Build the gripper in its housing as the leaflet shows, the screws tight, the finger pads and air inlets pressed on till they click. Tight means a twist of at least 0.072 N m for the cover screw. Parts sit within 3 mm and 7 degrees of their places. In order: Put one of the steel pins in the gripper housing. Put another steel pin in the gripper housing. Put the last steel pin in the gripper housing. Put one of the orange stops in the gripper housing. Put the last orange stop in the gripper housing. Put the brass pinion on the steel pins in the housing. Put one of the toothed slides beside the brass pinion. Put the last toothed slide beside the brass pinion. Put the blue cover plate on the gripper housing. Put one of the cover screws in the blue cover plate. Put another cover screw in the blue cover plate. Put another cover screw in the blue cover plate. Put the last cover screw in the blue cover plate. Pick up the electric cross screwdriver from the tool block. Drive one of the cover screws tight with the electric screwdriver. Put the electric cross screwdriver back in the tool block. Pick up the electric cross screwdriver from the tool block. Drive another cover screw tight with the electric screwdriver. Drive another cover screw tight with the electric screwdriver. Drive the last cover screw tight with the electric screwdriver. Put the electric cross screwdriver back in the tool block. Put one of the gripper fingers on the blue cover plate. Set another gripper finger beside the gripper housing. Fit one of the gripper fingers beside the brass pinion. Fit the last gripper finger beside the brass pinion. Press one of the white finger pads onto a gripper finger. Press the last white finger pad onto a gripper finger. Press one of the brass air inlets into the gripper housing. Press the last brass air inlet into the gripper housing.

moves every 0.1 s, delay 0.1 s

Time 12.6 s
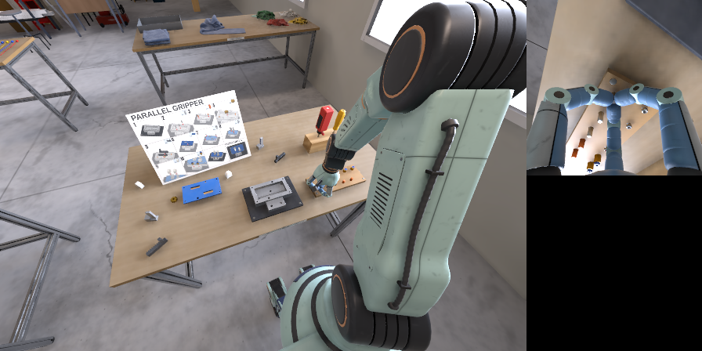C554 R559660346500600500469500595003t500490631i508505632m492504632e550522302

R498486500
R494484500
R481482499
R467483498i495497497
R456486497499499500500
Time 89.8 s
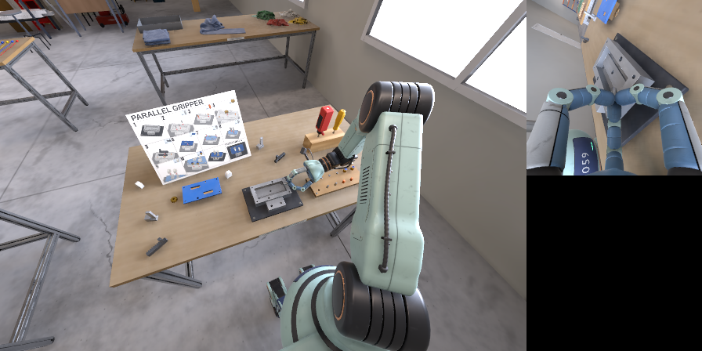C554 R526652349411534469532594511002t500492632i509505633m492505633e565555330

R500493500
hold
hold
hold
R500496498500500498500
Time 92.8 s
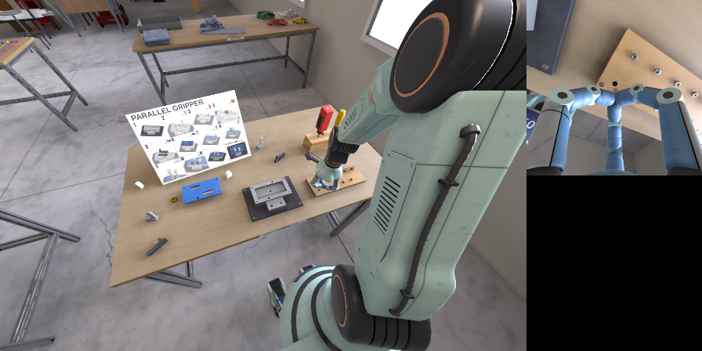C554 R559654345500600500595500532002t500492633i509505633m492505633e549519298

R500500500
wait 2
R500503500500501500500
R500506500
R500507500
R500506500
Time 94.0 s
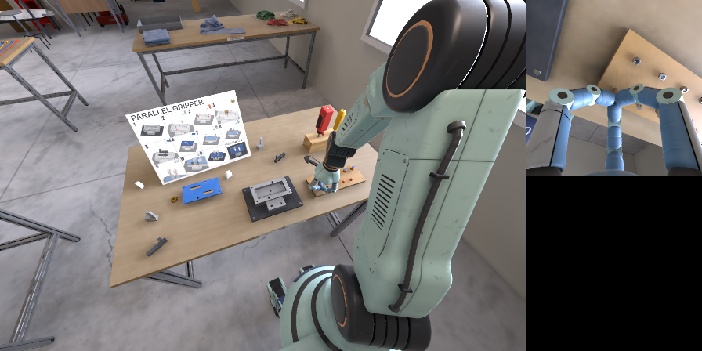C554 R559658346500600500595500531002t500492633i509505633m492505633e549521301

hold
hold
Rt500502499i498498499m502499499
Rt500500499i499500500m501500500
Rt500498500i502501500m498501500
Rt500495500i504502500m496502500
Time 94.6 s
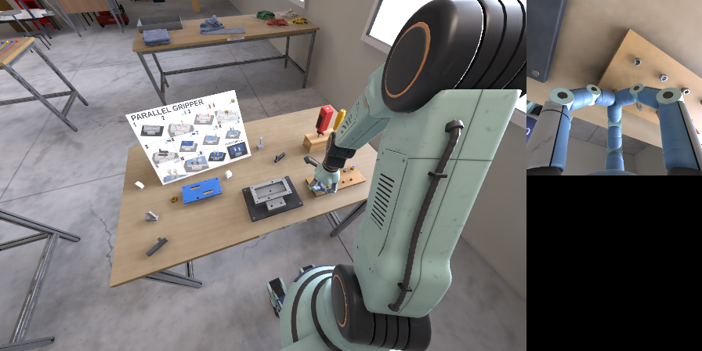C554 R559658346500600500595500531002t500492633i509505633m492505633e549522301

Rt500490500i508504500m492504500
Ri506503500
hold
Ri501501500m498501500
hold
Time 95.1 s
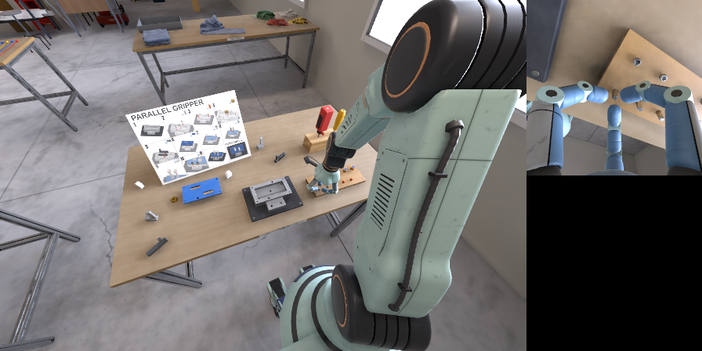C554 R559658346500600500595500531019t500482633i515508633m485509633e549522301

hold
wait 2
R500494500
R500488500500499500500
R500487500500493500500
R500491500500485500500
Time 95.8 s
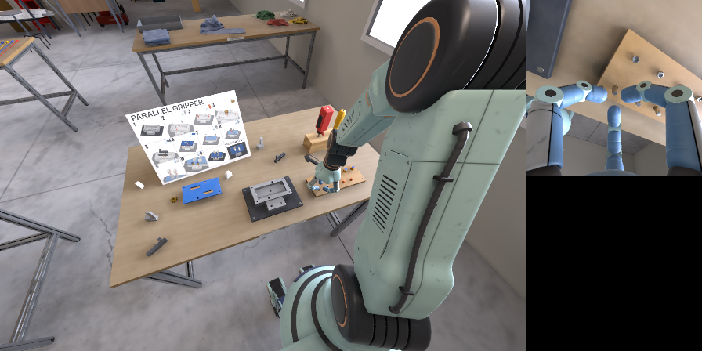C554 R559655346500600500594500533020t500482633i515509633m485509633e549520299

R500495500500475500500
R500497500500466500500
R501499500500460500500
R501499500500459500500
R500499501500459500500
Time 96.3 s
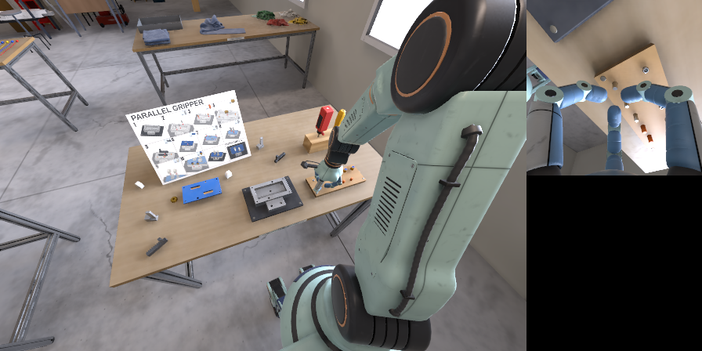C554 R559653345500600500560500580020t500482633i515509633m485509633e549519297

R500499501500459500500
R500500500500459500500
R500500500501460500500
R500500500500467500500
R500500500500475500500
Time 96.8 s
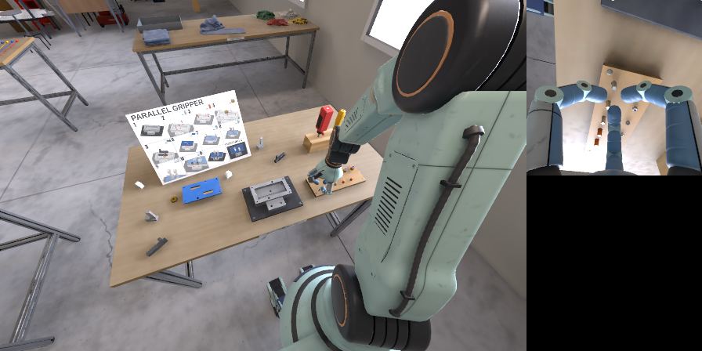C554 R559652346500600501488499599020t500482633i515509633m485509633e549519297

R500503500500485500500
R500505500500494500500
R500504500500498500500
hold
hold
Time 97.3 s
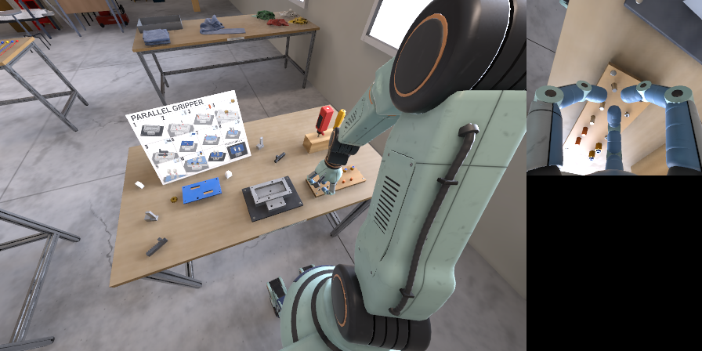C554 R559654346500600500468499595020t500482633i515509633m485509633e549519298

R500506500
R500512500
R500514500499500499500
R500513500
R500508500
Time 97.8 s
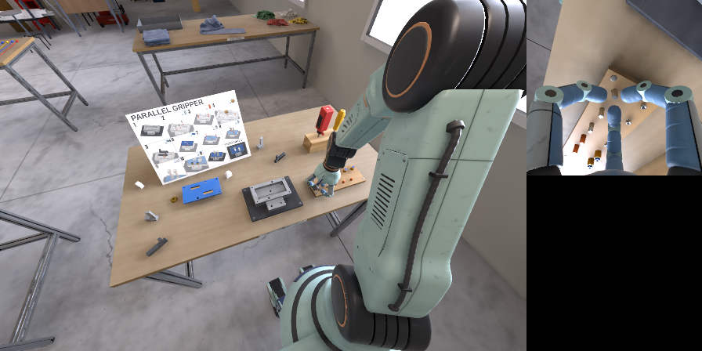C554 R559660346500600500468501595020t500482633i515509633m485509633e550522302

hold
hold
Rt500506500i495497500m505497500
hold
hold
Rt500505500i495497500m505497500
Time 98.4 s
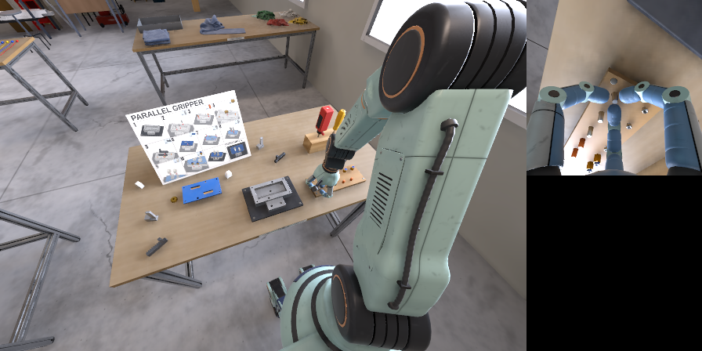C554 R559660346500600500468500595011t500487633i512507633m488507633e550523303

Rt500505500i495497500m505497500
Rt500505500i495497500m505497500
Rt500501499i498499498m502499498
Rt500502497i496498495m505497495
Rt500504495i493496493m507496493
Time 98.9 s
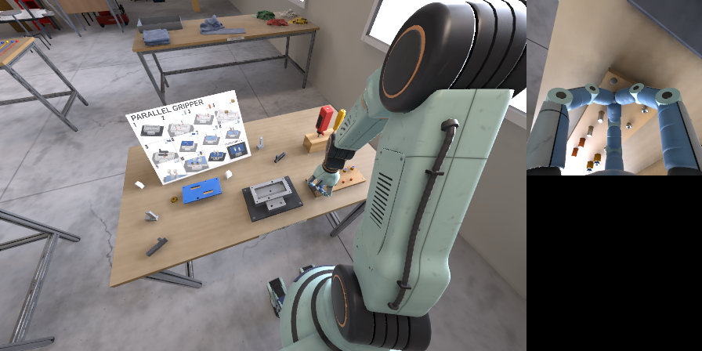C554 R559660346500600500468500595004t500490634i509505634m491505634e550522303

hold
R500499500t500504497i494497496
R500495500m506497496
R500491500
R499486500
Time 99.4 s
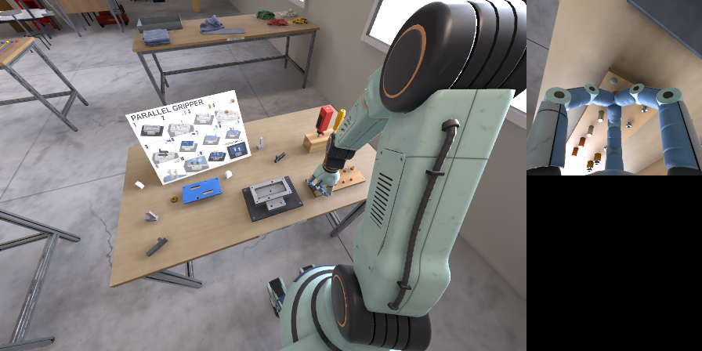C554 R559659346500600500468500595003t500490632i508505632m492505632e549521301

R494484500
R481483499
R467483498
R456485497
R451489497500500501500
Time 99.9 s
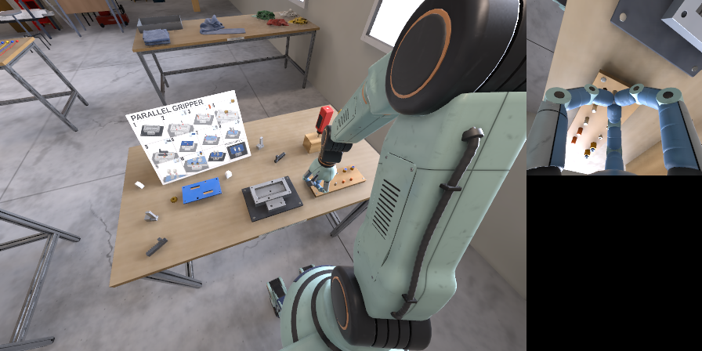C554 R551651345501600500468500595003t500490632i508505632m492505632e546518295

R450493496
R450495497
R449497497
R450500496
R456503496
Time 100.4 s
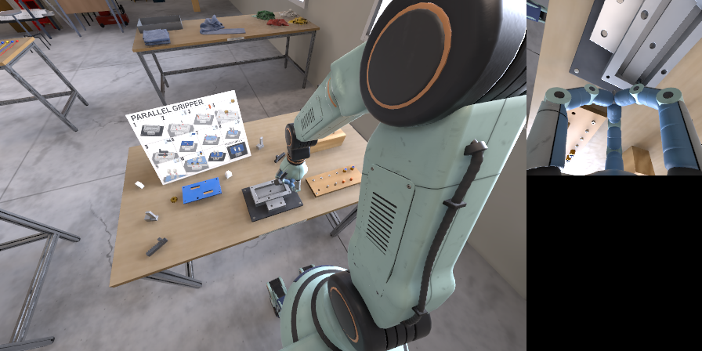C554 R524646344501600500469500595003t500490632i508505632m492505632e536516291

R464506498
R479509499
R491510500
hold
R500502499
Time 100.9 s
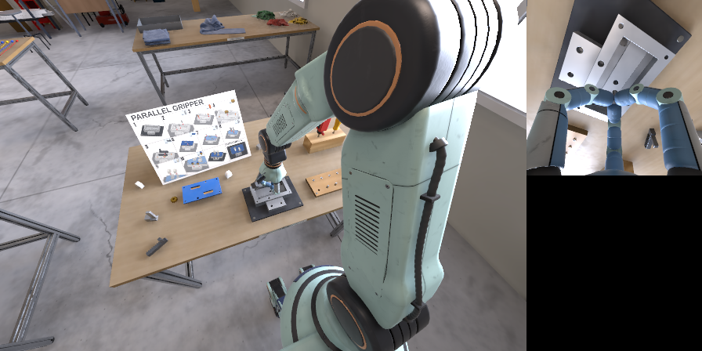C554 R508650343500600500469500595003t500490632i508505632m492505632e530519294

R500500499500499501500
R500500500
hold
R500501501
R500505501500501500500
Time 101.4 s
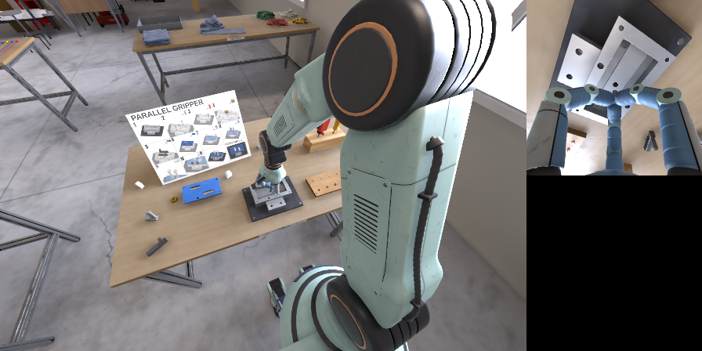C554 R508650343500600500468500595003t500490632i508505632m492505632e530519294

R499510501
R499511501500500499500
R500509500
R500507500
R500506500
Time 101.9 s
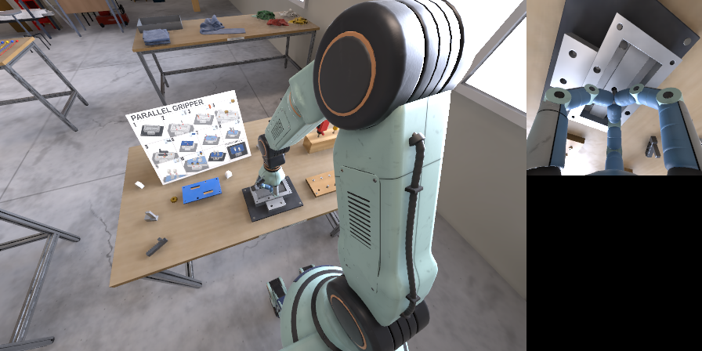C554 R508655343500600500468500595003t500490632i508505632m492505632e528522298

R500506500
R501505500
R500503500
R500501500
Rt500503499i494496496m505496496
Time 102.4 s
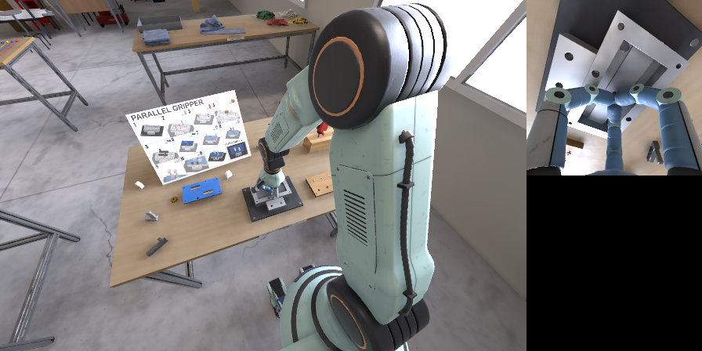C554 R508657343500600500468500595003t500490631i508505632m492505632e527523299

hold
Rt500502499i496497497m504497497
Rt500501499i498499499m502499499
Rt500499500i501501500m499501500
Rt500497500i503502500m497502500
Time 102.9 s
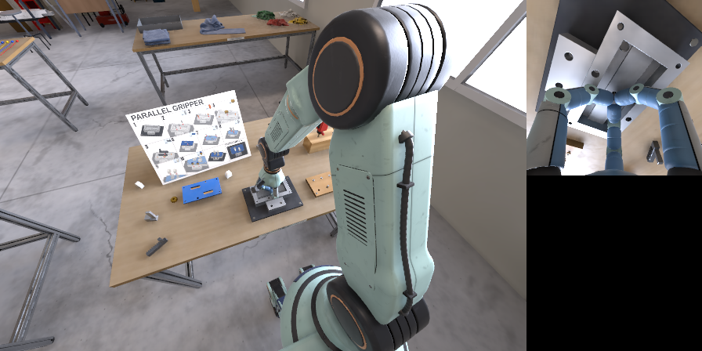C554 R508657343500600500468500595004t500490632i509505632m491505633e527523299

Rt500495500i504503500m496503500
Rt500491501i507504500m493504500
Rt500490502i505503500m495503500
Rt500491502
R500500499t500492503m499500500
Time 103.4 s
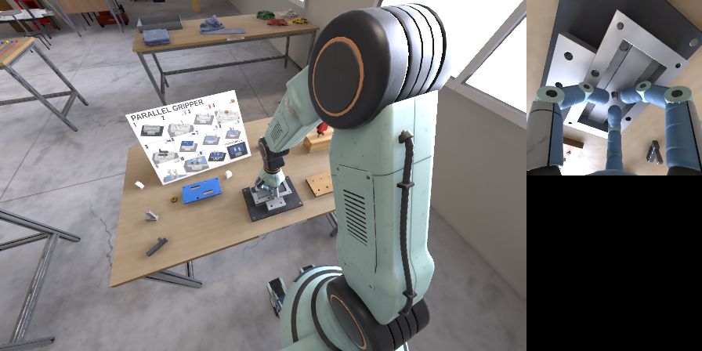C554 R508657344500600500468500595019t500483630i516509632m485509633e527523299

R500495499
R502489499t500495503
R511486501t500500501
R522486503t500504500
R536489504t500505499
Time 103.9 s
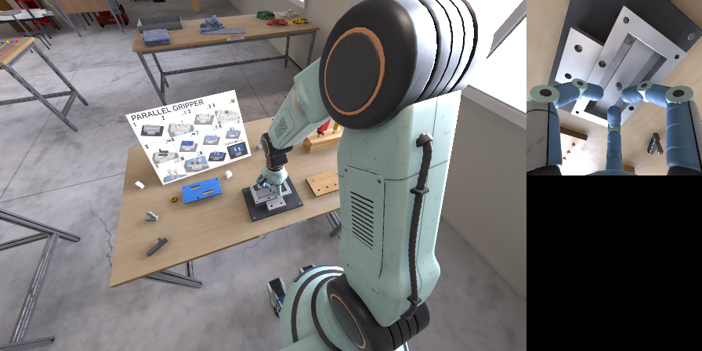C554 R513652344500600500468500595023t500478633i516509632m484509633e531519295

R546492505
R551495506
R552497506
R553499506
R553500506
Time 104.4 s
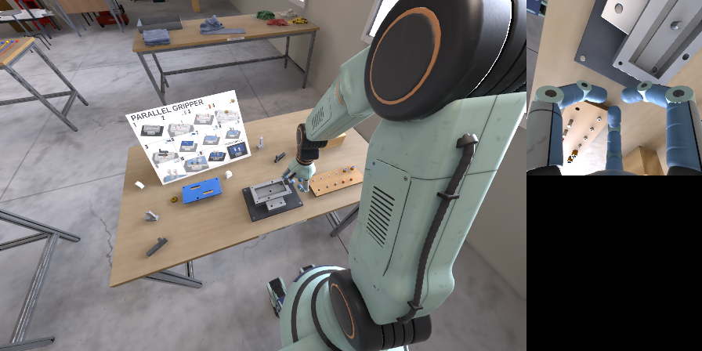C554 R540649346499600500468500595020t500482633i516509632m484509633e542517294

R553501506
R552503505
R547506505
R538508505
R523510503
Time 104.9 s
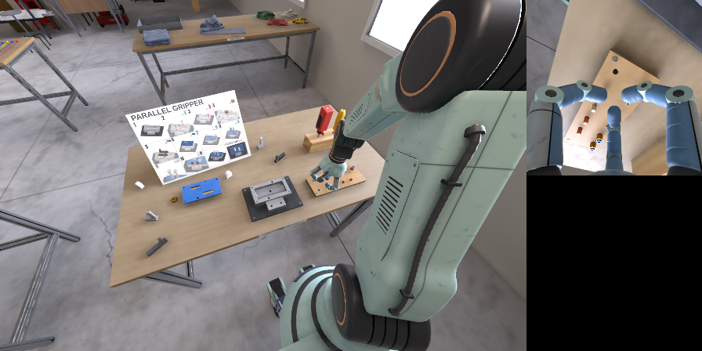C554 R566651349499600500468500595020t500482633i516509632m484509633e552520298

R510511501
R503507500
hold
hold
hold
R499506500
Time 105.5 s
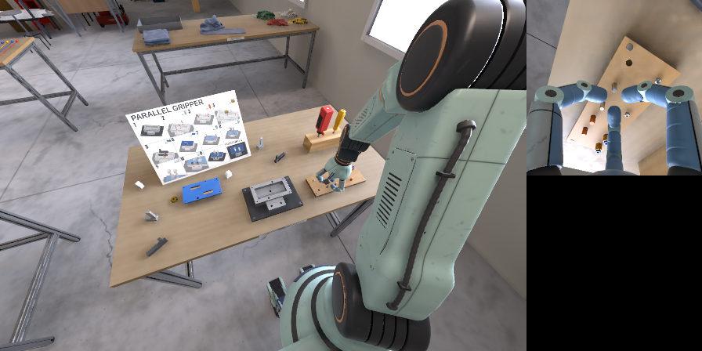C554 R569654349500600500468500595020t500482633i516509632m484509633e553521301

R499512500
R500514500
R500512500
R500508500
hold
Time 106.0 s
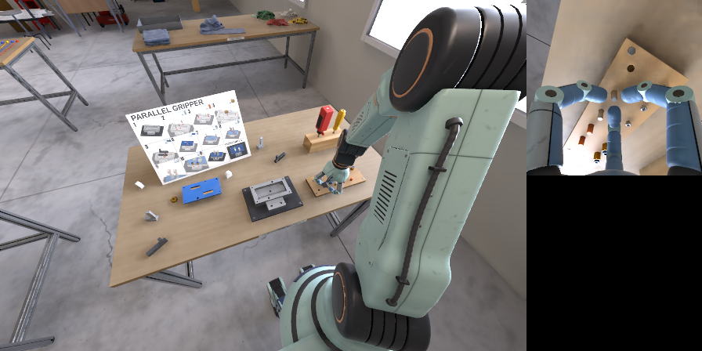C554 R569660349500600500468500595020t500482633i516509632m484509633e554524304

hold
hold
Rt500504500i496498500m504498500
hold
Rt500504500i496498500m504498500
Rt500504500i496497500m504497500
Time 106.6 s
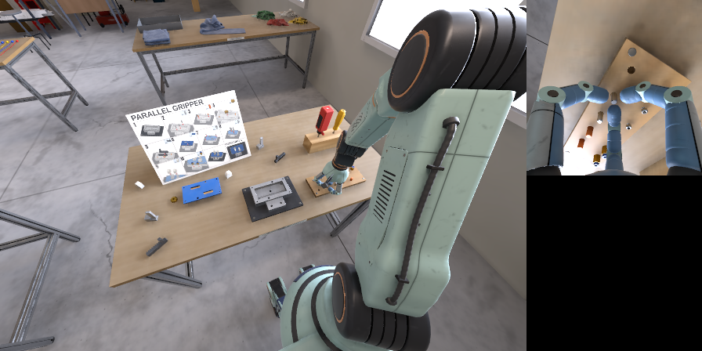C554 R569660349500600500468500595015t500484633i514508632m487508633e554524305

Rt500504500i496497500m504497500
Rt500504500i496497500m504497500
Rt500504500i496498500m505498500
Rt500500499i499500499m501500499
Rt500502498i496498497m504498497
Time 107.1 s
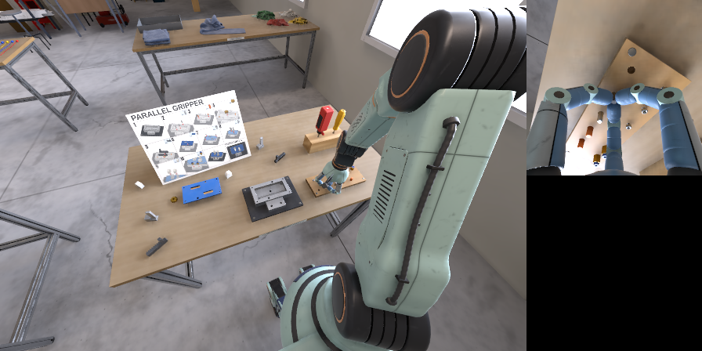C554 R569660349500600500468500595005t500489633i509505633m491505633e554524305

Rt500504496i494496494m506496494
R500497500i494496495
R500493500
R499488500t500503498i495497497m505497496
R497484499
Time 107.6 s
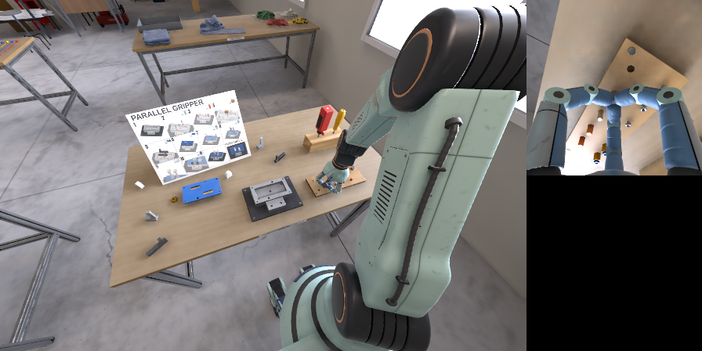C554 R569658349500600500468500595003t500490632i508505632m492504632e554523303

R487482497
R472482493
R460484490
R454487488
R451490487
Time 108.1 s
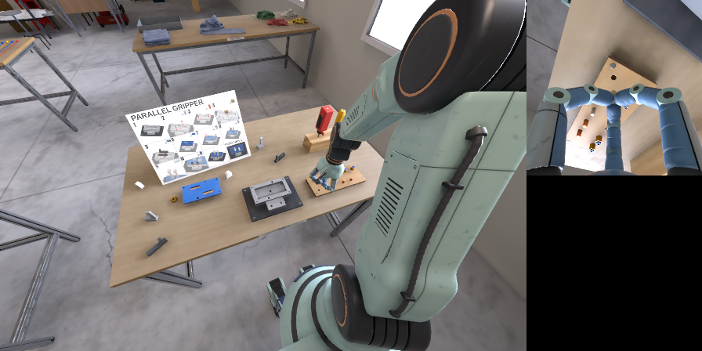C554 R557650346501600500468500595003t500490632i508505632m492504632e548518295

R450493487
R450495487
R450496487
R449497487
R449499487
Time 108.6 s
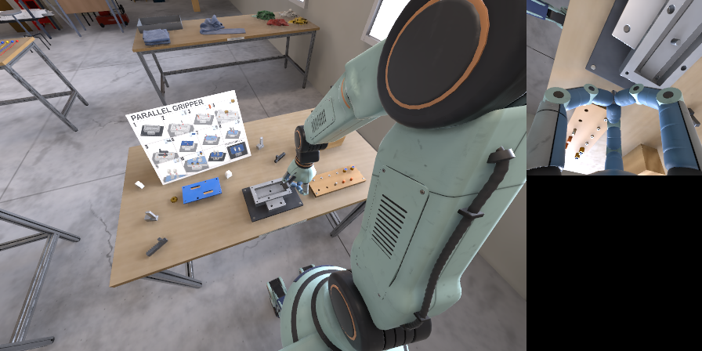C554 R530646339501600500468500595003t500490632i508505632m492504632e539514287

R453502488
R459505490
R471507493
R485510496
R495508499
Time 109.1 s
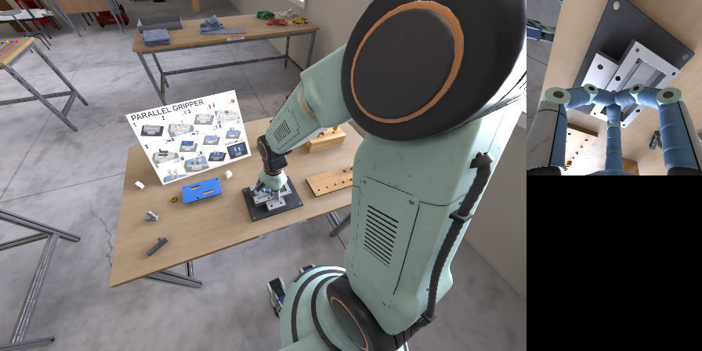C554 R507647334501600500468500595003t500490632i508505632m492504632e531515287

R499504500
R500501500500500501500
hold
hold
R499504500
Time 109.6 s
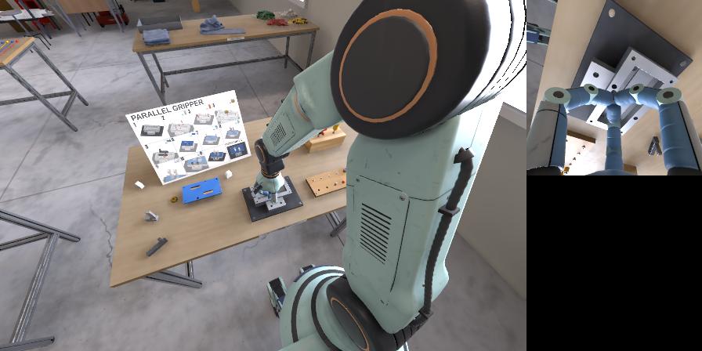C554 R506649334500600500468500595003t500490632i508505632m492504632e530516289

R499508500
R500508500
R500507500
R500506500
R500506500
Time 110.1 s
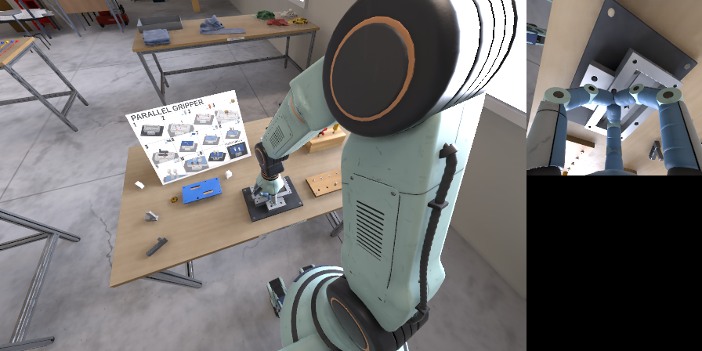C554 R505653334500600500468500595003t500490632i508505632m492504632e529518291

R500506500
R500505500
hold
R500501500
hold
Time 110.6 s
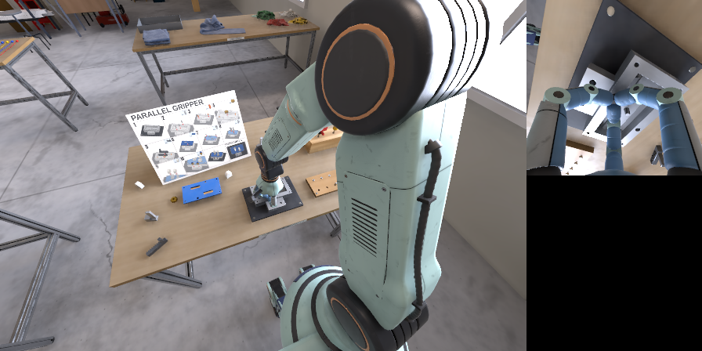C554 R505655334500600500468500595003t500490632i508505632m492504632e528519293

hold
Rt500503499i496497498m504498498
Rt500501499i499499499m501499499
Rt500499500i501501500m499501500
Rt500497500i503502500m497502500
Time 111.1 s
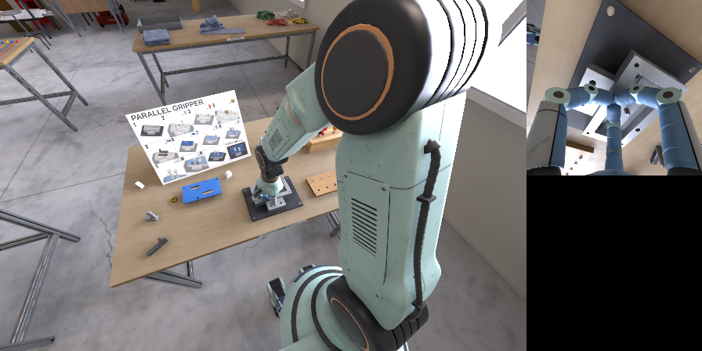C554 R505655334500600500468500595004t500489632i509505632m492504632e528519293

Rt500495500i504503500m496503500
Rt500493500i506504500m493504500
Rt500495500i505503500m495503500
hold
R500499500
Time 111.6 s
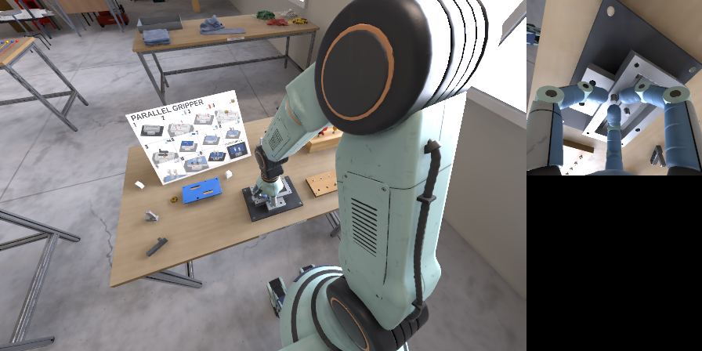C554 R505655334500600500468500595019t500482632i515509632m485508632e528519293

R500493500
R502488501
R511487503
R521489506
R535492509
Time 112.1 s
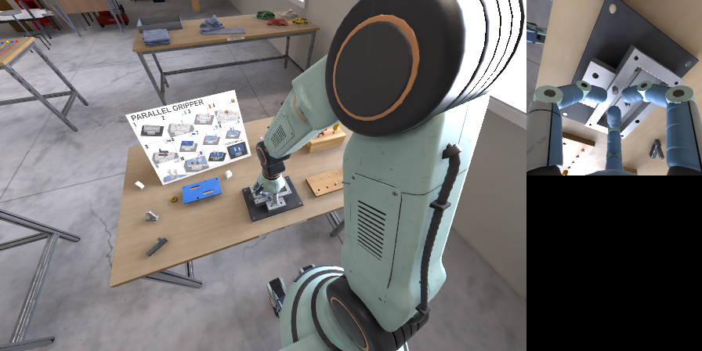C554 R507651334500600500468500595020t500482632i516509632m484509632e530517290

R546494512
R552496513
R553498514
R552499514
R553500514
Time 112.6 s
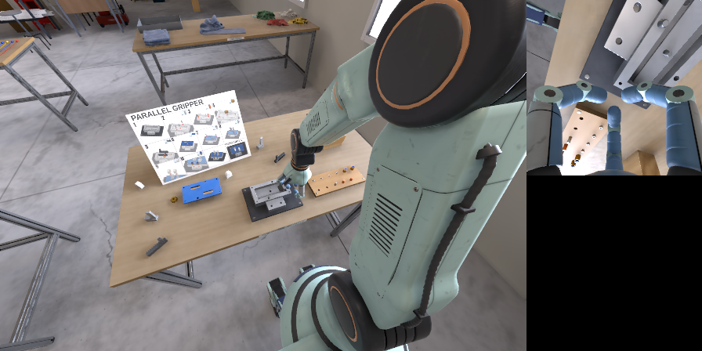C554 R535648341499600500468500595020t500482632i516509632m484509632e541515290

R553501514
R553503514
R552504514
R552505514
R547507512
